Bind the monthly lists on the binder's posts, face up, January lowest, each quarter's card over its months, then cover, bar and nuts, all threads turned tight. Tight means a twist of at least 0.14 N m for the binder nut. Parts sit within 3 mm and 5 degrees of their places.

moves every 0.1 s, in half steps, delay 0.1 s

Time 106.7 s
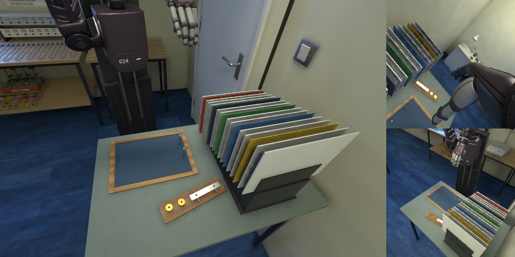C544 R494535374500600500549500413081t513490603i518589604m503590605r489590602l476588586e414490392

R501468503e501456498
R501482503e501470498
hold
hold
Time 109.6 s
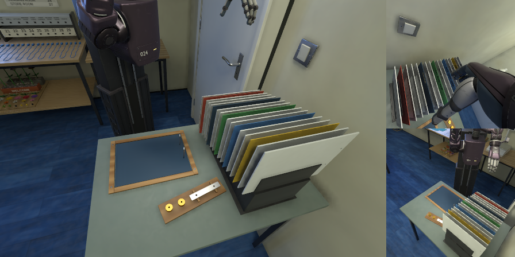C544 R533533409496600503581505442081t513490603i518589604m503590605r489590602l476588586e455483389

R451600512525496537500e527546442
R467556510515498522500e515530465
R486518507
hold
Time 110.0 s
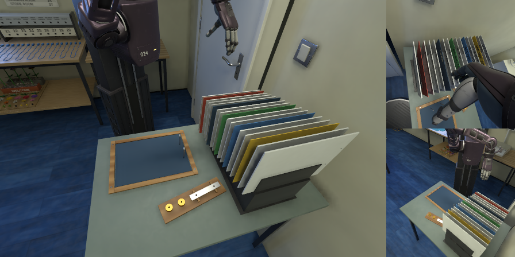C544 R523552411472594519578534447081t513490603i518589604m503590605r489590602l476588586e460491379

hold
hold
hold
hold
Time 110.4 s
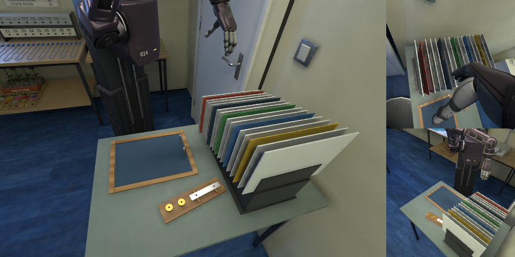C544 R523552411472594519578534447081t513490603i518589604m503590605r489590602l476588586e460491379

R500498504
hold
hold
hold
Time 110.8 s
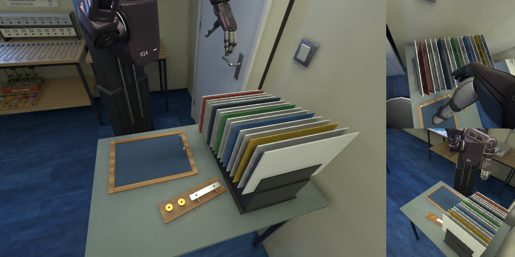C544 R523552411472594519578534447081t513490603i518589604m503590605r489590602l476588586e460491379

hold
R500502504502498501500
R500506511506496501500
R499512517511492500500
R500520524514488502500
R502526531521484502500
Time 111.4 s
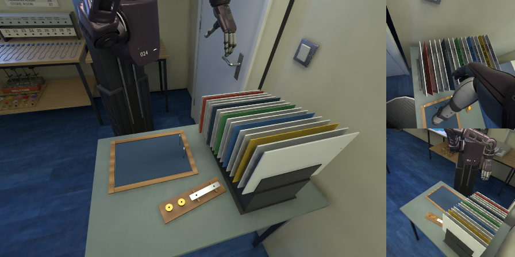C544 R523553414471593523580537453081t513490603i518589604m503590605r489590602l476588586e460493378

R500528539528480501500
R498530545533478499500
R496528550538478497500e520560454
R495526557545476496500
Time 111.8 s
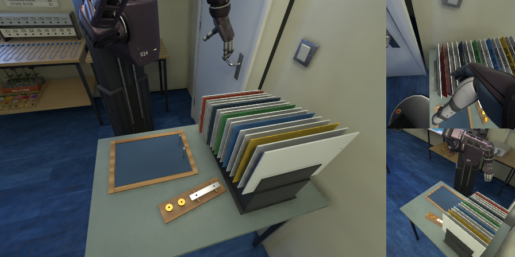C544 R523559422466587536585545473081t513490603i518589604m503590605r489590602l476588586e464500372

R494522559551476494500
R492514558554478491500
R491506555559482489500e509598449
R491496551563486486500e503610449
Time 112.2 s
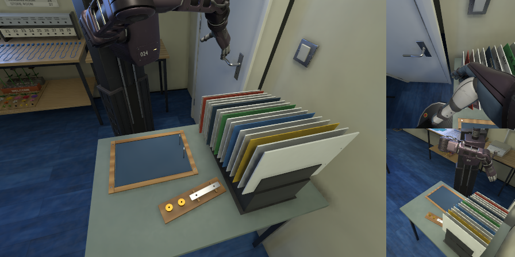C544 R521562434463571559590544503081t513490603i518589604m503590605r489590602l476588586e467515362

R491488540564490482500e495618452
R495480526566496479500
R497476512567504477500
R500472496567512477500
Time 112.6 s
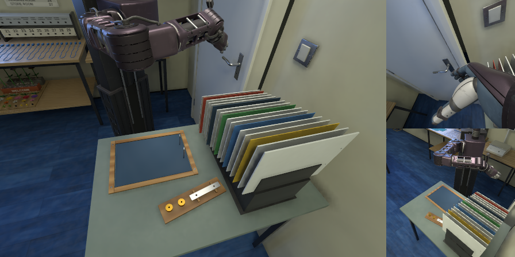C544 R520559442466543584594524525081t513490603i518589604m503590605r489590602l476588586e467538352

R503472477565520476500
R508476457562528477500
R507484440557536479500
R506494426552542481500
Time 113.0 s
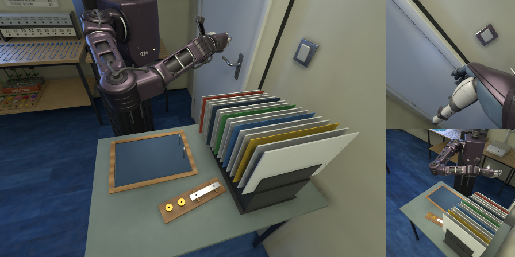C544 R522552436486506599599498515081t513490603i518589604m503590605r489590602l476588586e457563347

R502506416547548483500
R498518405541554487500
R492528398534558491500
R484538395528560497500e398564519
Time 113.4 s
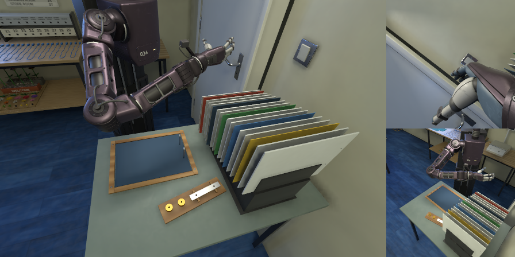C544 R523553417519476595597488477081t513490603i518589604m503590605r489590602l476588586e440584348

R475546397522560501500e398552523
R469552401515560505500e399540526
R462556407509558508500e403530528
R455558413505554513500e406518527
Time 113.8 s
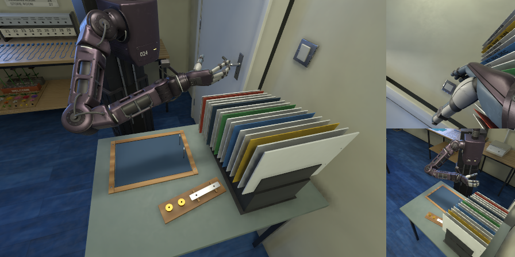C544 R519562395557464574578494438081t513490603i518589604m503590605r489590602l476588586e419595353

R452556420503550514500e411508525
R449554428498548514500e420498524
R448550438495544517500e427492523
R449546447494540519500e433488519
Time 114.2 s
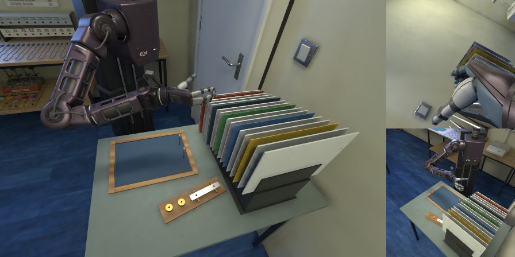C544 R509574377582472549552501414081t513490603i518589604m503590605r489590602l476588586e401597358

R452540455494534519500e443486517
R453534462495530517500e451484513
R459528469495526515500e458482512
R465524476494522515500e466482509
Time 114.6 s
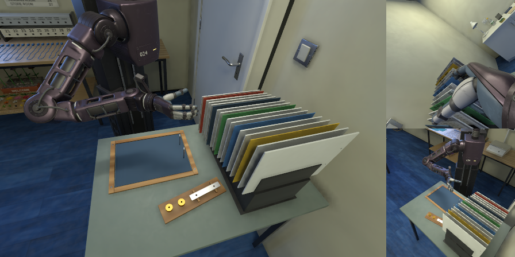C544 R499582367594485529530502405081t513490603i518589604m503590605r489590602l476588586e389594361

R469520480494518513500e471484507
R476516485495514511500e476486505
R482512490496510509500e483490504
R490508493498506506500
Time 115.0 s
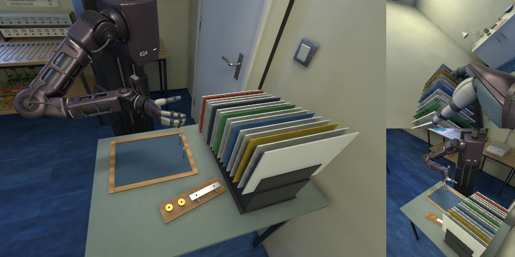C544 R493586363598494518518501402081t513490603i518589604m503590605r489590602l476588586e382590363

hold
R500500500499502502500
hold
R501500503500500500500
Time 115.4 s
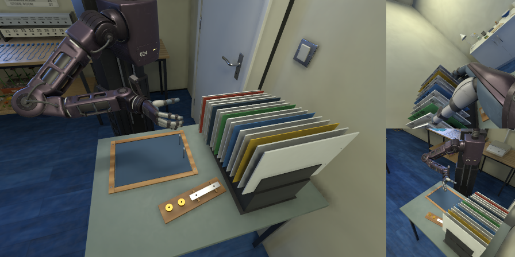C544 R491587362599497516516500401081t513490603i518589604m503590605r489590602l476588586e381589363

hold
R503502503t500503501i500497501m500496500r500497500l500498501
R512528523t500512501i500488501m500488500r500488500l500491504
R521562548m500488500r500488500
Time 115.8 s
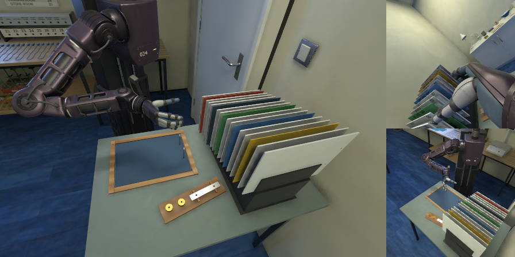C544 R492588362599496516516500401081t513491604i518587605m503587605r490588602l476586587e381589363

R528582567t500512500i500489500m500488500r500489500
R529586574t500510500i500490500m500488500r500488500l501491503
R527586573t500512500i500489500m500488500r500488500l501481502
R528586571t500513500i500489500m500488500r500488500
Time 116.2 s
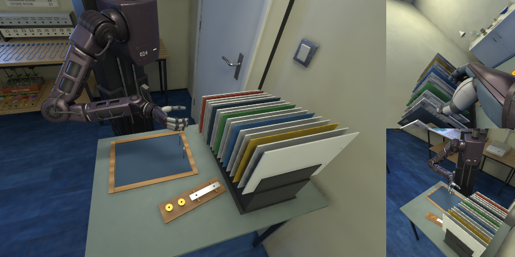C544 R497604375599496516516500401052t513506605i518572606m503571605r490572602l477575591e385605376

R530582566t500511500i500489500m500488500r500488500l500488500
R535572561t500510500i500488500m500488500r500488500l500491500
R540558552t500510500m500495500r500492500l500495500
R544544545t500506500i500493500m500494500r500494500l500495500
